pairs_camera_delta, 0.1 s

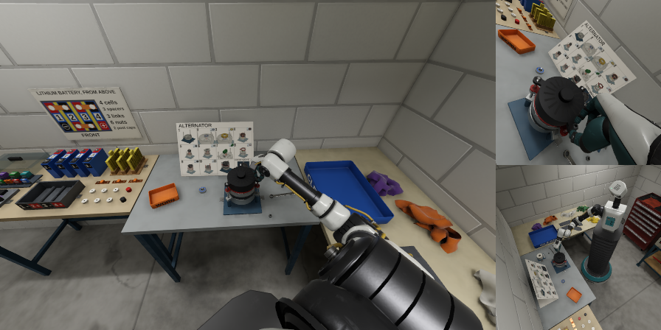R 44 51 772, 0 75 66, -54 -56 63, 6, tips 15 32 124, 15 61 125, 6 44 66, -9 41 58, -22 41 53. Base. Head -37 41. Camera 733, 0 -75 -66

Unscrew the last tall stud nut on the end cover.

position x=+0 y=-1 z=+0 rotation rx=+0.0 ry=+21.2 rz=+18.9 grip=+1 thumb thumb_x=+0 thumb_y=+0 thumb_z=+0 index index_x=+0 index_y=+0 index_z=+0 middle middle_x=+0 middle_y=+0 middle_z=+2 ring ring_x=+0 ring_y=+0 ring_z=+3 little little_x=+0 little_y=+0 little_z=+1 | base forward=+0 left=+0 turn_left=+0.0
